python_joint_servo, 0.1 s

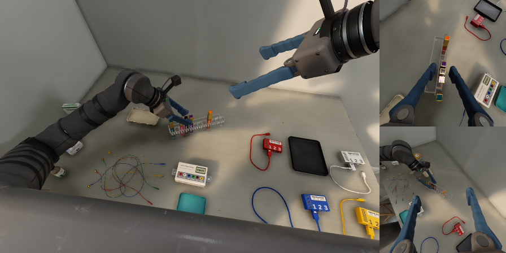R joints 80 50 -45 139 -127 104 -10, 420 -93 399, 46 50 -73, 85 -50 19, 124. L joints 35 41 -43 122 -143 90 -35, 476 76 122, 24 -55 -80, -92 -40 0, 36. Camera 90 9 635, 55 7 -83, 13 -99 0
right.servo_j([1.391, 0.868, -0.793, 2.430, -2.210, 1.809, -0.166])
right.gripper.move(0.124)
left.servo_j([0.610, 0.714, -0.744, 2.129, -2.498, 1.571, -0.611])
left.gripper.move(0.036)

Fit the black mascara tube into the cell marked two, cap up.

left.servo_j([0.611, 0.714, -0.744, 2.129, -2.497, 1.572, -0.611])
left.gripper.move(0.012)
